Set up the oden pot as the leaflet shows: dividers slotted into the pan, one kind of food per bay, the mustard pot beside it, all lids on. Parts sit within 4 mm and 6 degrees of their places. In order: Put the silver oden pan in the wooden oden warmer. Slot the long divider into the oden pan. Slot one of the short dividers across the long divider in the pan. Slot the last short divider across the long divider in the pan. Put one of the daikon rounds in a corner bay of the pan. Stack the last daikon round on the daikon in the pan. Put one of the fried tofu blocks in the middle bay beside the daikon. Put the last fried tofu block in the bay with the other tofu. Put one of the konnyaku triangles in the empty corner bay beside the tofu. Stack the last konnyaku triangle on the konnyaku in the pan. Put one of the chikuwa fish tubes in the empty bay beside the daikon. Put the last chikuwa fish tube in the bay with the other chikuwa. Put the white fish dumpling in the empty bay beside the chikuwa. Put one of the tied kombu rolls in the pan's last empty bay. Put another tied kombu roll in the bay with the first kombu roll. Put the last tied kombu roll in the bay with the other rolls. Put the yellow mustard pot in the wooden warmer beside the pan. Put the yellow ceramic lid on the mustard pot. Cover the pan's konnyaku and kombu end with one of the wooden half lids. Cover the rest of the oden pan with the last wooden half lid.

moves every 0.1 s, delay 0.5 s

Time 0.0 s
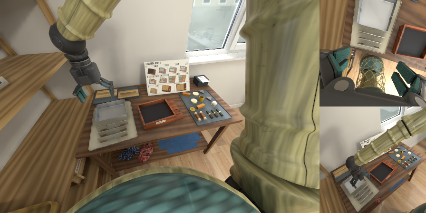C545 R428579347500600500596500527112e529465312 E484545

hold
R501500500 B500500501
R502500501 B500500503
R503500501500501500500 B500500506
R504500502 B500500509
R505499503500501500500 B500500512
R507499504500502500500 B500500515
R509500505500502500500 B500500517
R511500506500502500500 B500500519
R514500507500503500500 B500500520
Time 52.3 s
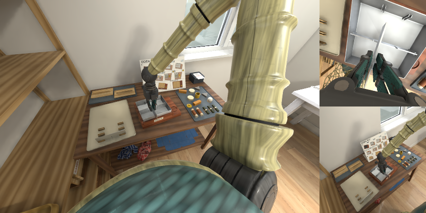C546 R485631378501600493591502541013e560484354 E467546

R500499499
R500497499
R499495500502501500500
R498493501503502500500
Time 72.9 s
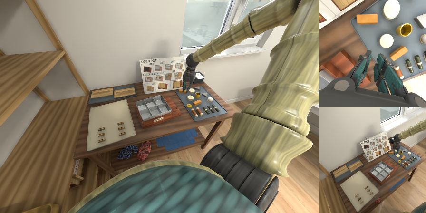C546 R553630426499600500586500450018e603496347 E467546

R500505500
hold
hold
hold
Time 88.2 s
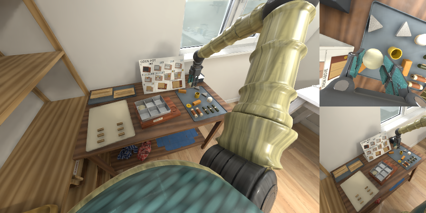C546 R570633454499600501531501405052e592504357 E467546

R459502476499499501500e479489498
R458502475499498501500e477489498
R455499473e475488497
R454498473500499500500e473488497
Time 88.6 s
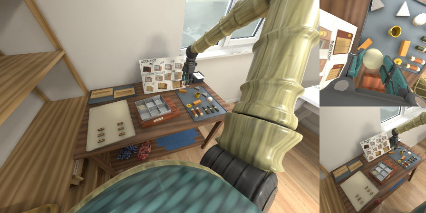C546 R553623444500600501533501406052e585492353 E467546

R455499473e473490497
R457501474499499501500
R456501474499498501500
R455499474e469491496
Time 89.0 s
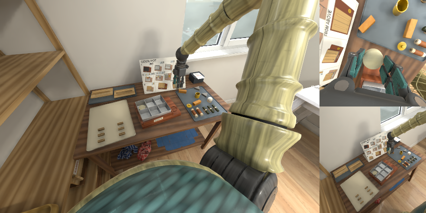C546 R536623434500600501535501406052e575486351 E467546

R455499473500499500500e470492496
R456500474e470493496
R456500474500499501500e470495495
R455500474500498501500e469496494
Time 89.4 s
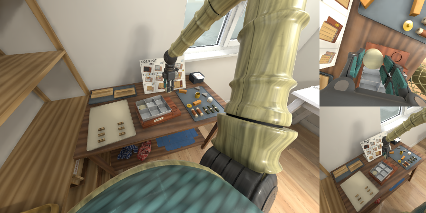C546 R514623421500600500537500407052e562481350 E467546

R456500473e468496494
R457501474499499500500e468497495
R462507478e469501498
R468514482e471505501
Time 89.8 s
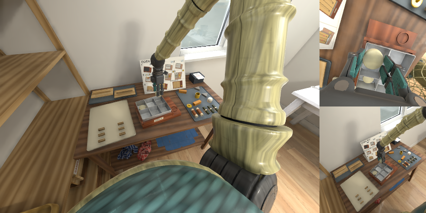C546 R494624410500600501538500408052e547477349 E467546

R480516489e480507504
R493514495
R499508499
R500502500
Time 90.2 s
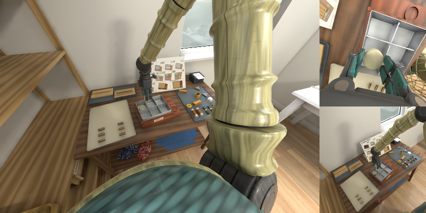C546 R474624399500600500540500408052e532475346 E467546

hold
hold
hold
hold
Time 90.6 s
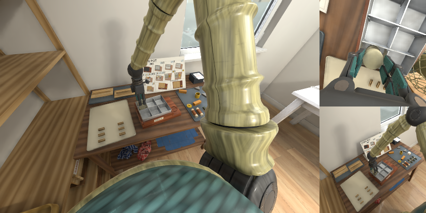C546 R465630393501600500540500409052e522478347 E467546

R501500500
R502500500
hold
hold
hold
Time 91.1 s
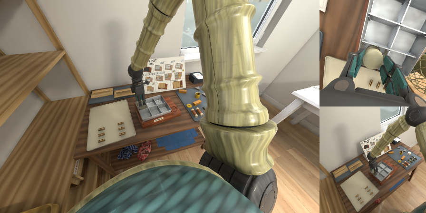C546 R465631393500600500541500409052e522478347 E467546

R498506501
R497512502
R498516501501500500500
R499515500
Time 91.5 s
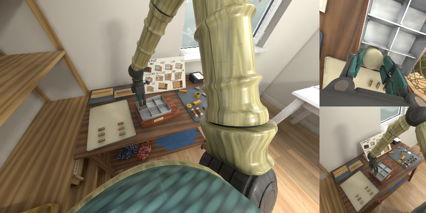C546 R465631393500600500541500409052e522478347 E467546

R500512499
R500509500
R500505500
hold
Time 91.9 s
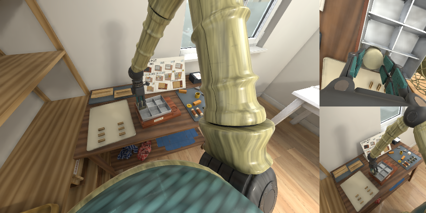C546 R464635394500600500541500409052e520480349 E467546

hold
R500500500500500500505
hold
hold
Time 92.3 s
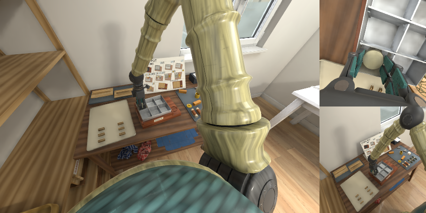C546 R464640394500600500541500409053e516482350 E467546

hold
R500496500e507499501
R500488500e511495498
R503480502e514490493
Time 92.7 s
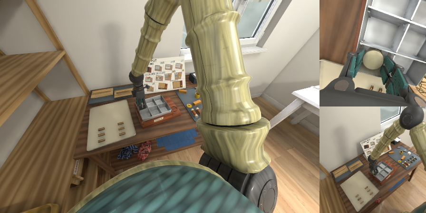C546 R464640394500600501541501409058e516482351 E467546

R507473505
R516476513500502500500
R529488524500505500500
R537498531499508500500e528505510
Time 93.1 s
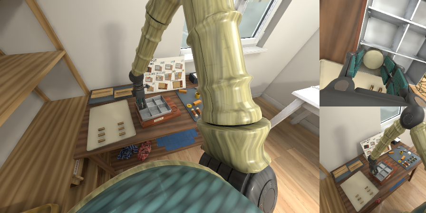C546 R464639394500600501541501409058e517482351 E467546

R539502533499509500500e527507512
R539501532500510500500e524506510
R538500532501510499500e522506509
R538500532501510499500
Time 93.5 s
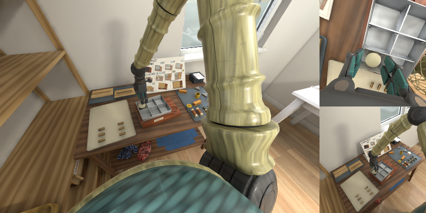C546 R470629399500600501538501408058e525478348 E467546

R539501532500510500500
R538501532500510500500e520509508
R538501532501510499500e519510508
R538500532501510499500
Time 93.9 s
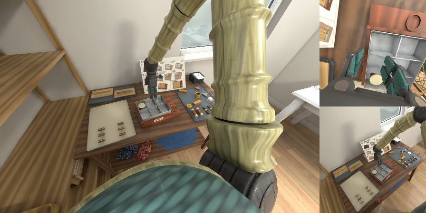C546 R488629413499600500525500403058e537480352 E467546

R539500532500510499500
R538500532500509500500e517512509
R538500532501510500500e518513510
R539501532501510499500e517513510
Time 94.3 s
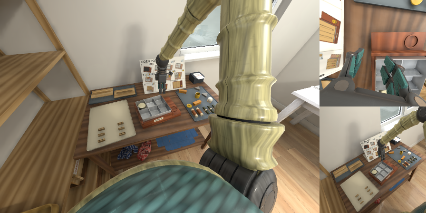C546 R505630427499600500509500400058e548484356 E467546

R537501532501509499500e515515511
R534505529501508500500
R530511525500505500500
R522515518500503499500
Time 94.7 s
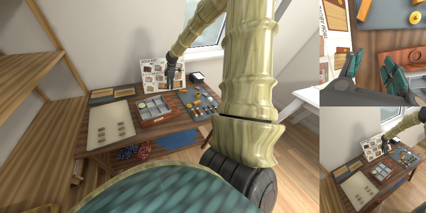C546 R523630441499600500494500400058e556489360 E467546

R510516509
R502511502
hold
R499500499501500500500
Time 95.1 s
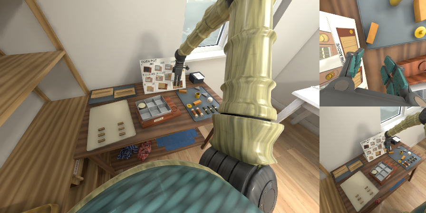C546 R539632455499600500481500402058e564496364 E467546

hold
hold
hold
hold
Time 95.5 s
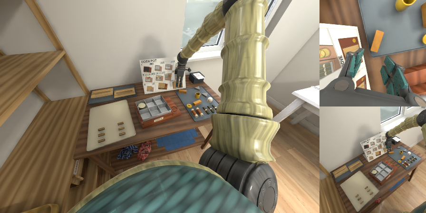C546 R544638459500600500479500402058e565502369 E467546

R499498499
hold
hold
hold
R499509499500500500480
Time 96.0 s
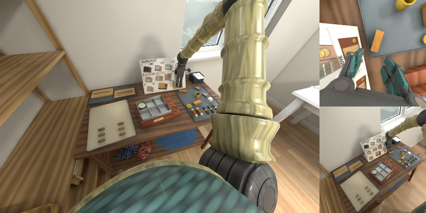C546 R544638459500600500479500402058e565502369 E467546

R499519499e501511507
R499527499e501516510
R500529500
R500523499
R499514499
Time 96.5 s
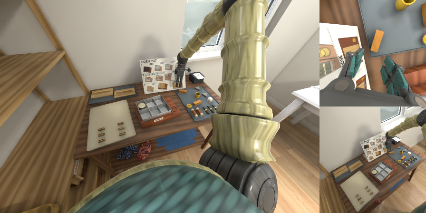C546 R543638459500600500479500402058e565502369 E467546

R500506499
R500501499
hold
hold
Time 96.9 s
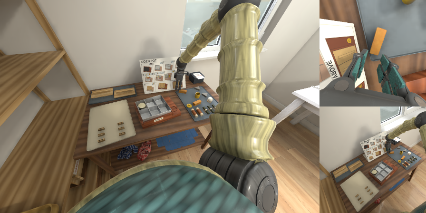C546 R543647458500600500479500402038e564508373 E467546

R499499499500500500485
hold
R500499500
hold
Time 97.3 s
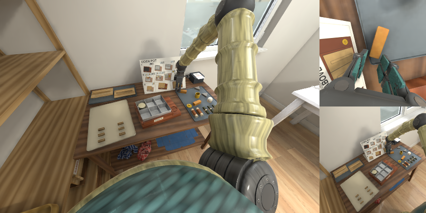C546 R543653458500600500479500402038e563511374 E467546

R500498499
R499491499
R499481500
R499469499499497500500e506484489
R498461497498493499500e508482486
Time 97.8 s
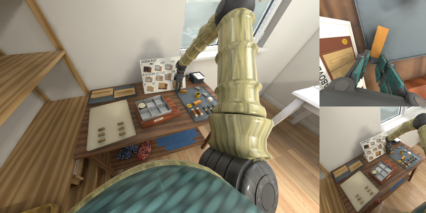C546 R543653458500600500479500402025e563510374 E467546

R495461495498489499500e507482486
R493465492497485499500e506485488
R491470491495482499500e505489491
R490475489495482499500e504492493
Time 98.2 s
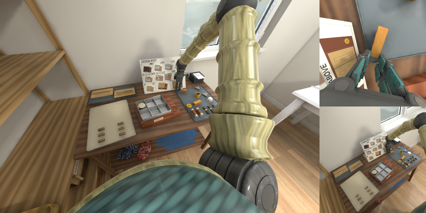C546 R543649458500600500479500402024e564508373 E467546

R488478488495482499500e504493493
R487481486495482499500e503494494
R486482485495483500500e502494495
R485484483495483500500e502494495
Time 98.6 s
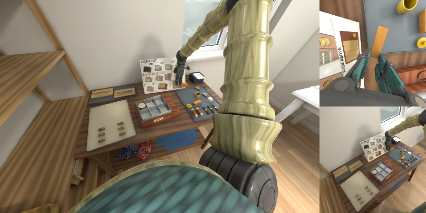C546 R542634457501600498492498400024e567500367 E467546

R483487482495483500500e502495496
R482489482495483500500
R482490481495483501500
R482492480494483502500
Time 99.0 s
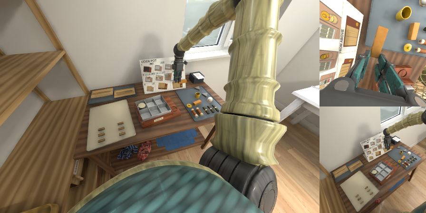C546 R536622451504600491523490403024e569497363 E467546

R482493480494483502500
R482496480494483501500e501502500
R481496480494483502500e502503501
R481497480494483503500e501502502
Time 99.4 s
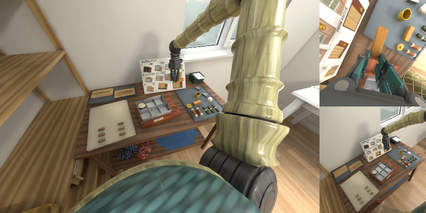C546 R529617444507599485548484414024e569494361 E467546

R482498480494483503500e500502503
R481499480494483502500e499504503
R481499480494483503500
R481500480494484503500
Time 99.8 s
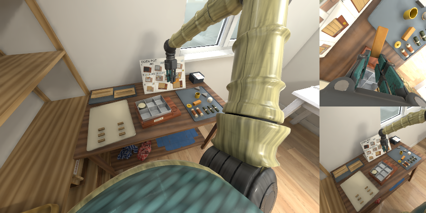C546 R521614435510597479569478431024e570493360 E467546

R482499480493484504500
R481499479493484504500
R481500479493484504500e499506506
R481500480493484504500e499508507
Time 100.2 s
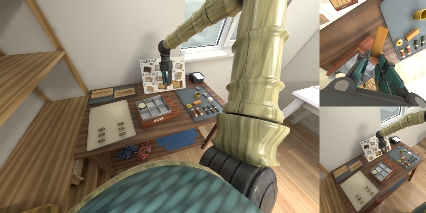C546 R513613426512596473585476454024e570494361 E467546

R481500480493484505500
R481500480493484505500
R482500479493484505500
R481500480493485506500
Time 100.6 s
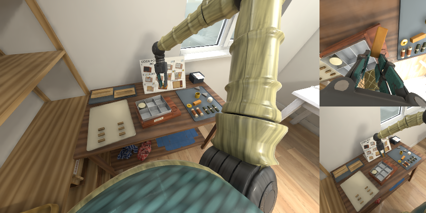C546 R505613418514593467595478479024e568496363 E467546

R480500479493485506500e496509508
R479502478493485506500e495510508
R478507476494487505500e490509508
R478512475495490504500e487509509
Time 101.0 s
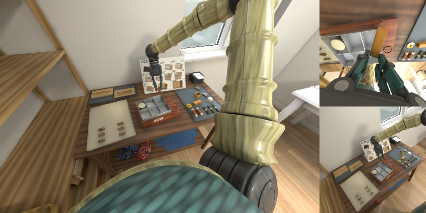C546 R497613410517591462599483503024e567499366 E467546

R484515484497495502500
R493515493499499501500
R499509498
hold
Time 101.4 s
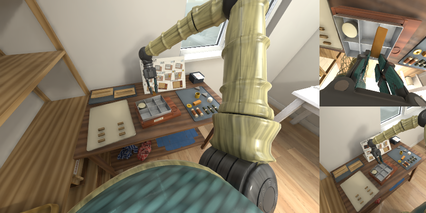C546 R487614400519588457595495531024e564502369 E467546

hold
R499500499500500500500
R500501499
R501508498503500502500
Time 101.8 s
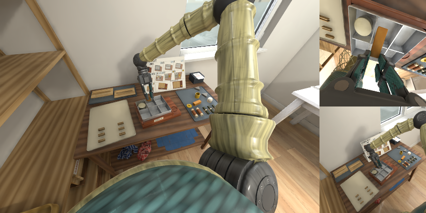C546 R481620392520587455592499540024e559505372 E467546

R502517498507500503500
R502525499509500504500e505503501
R499528501508500504500e503506503
R499523502505500503500e498506504
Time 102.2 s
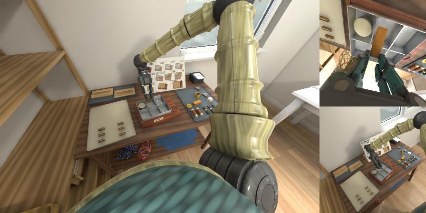C546 R481621392520587454592500540024e559506372 E467546

R499515502e496505504
R499506500e498503502
R500501499e499501500
hold
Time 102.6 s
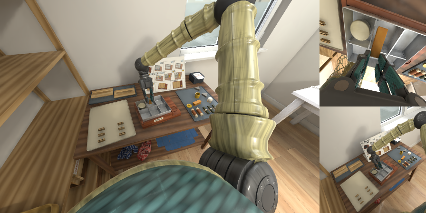C546 R481628392517591462592500540024e561506373 E467546

hold
hold
hold
R500500500500500500509
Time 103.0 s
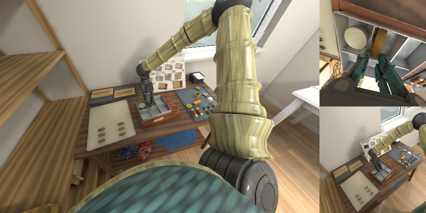C546 R481636393514593466592501540024e560508374 E467546

hold
hold
hold
R500495499
R500488499
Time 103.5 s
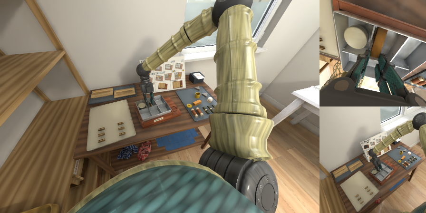C546 R481636393514593466592501540024e560508374 E467546

R507484501501502499500
R520485504502506498500e520491490
R530490506504510498500e527491488
R534496507505513497500e526490487
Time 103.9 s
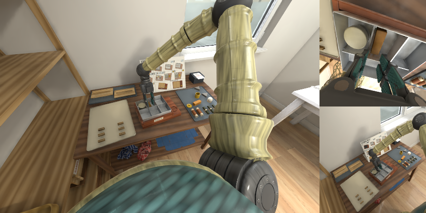C546 R481636393514593466592501540033e560508374 E467546

R533499507506515496500e522489487
R531500506506516496500e520489486
R531500506507516496500e518489485
R532500506506516497500
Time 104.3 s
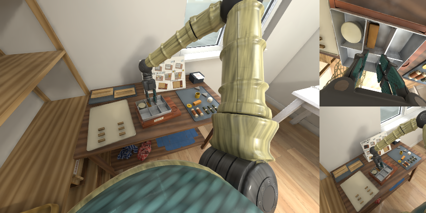C546 R487629394514593467594498534033e565505371 E467546

R532500507506517497500
R531500507506517497500
R531500506506516497500e516490485
R532500506506517498500
